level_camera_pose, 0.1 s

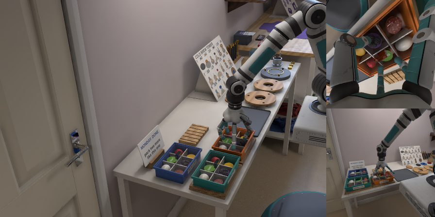R 267 911 1422, 0 100 0, -88 0 47, 80, tips 0 -49 147, 111 -36 131, 28 39 146, -28 39 146, -112 -37 130. Base. Camera 988, -3 47 88, 100 6 0
R567728606500600500412500547080t500500500i500500500m500500500r500500500l500500500 B500500500

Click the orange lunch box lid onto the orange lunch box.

R567727606500600500412500547082i502499498m500501500r500501500
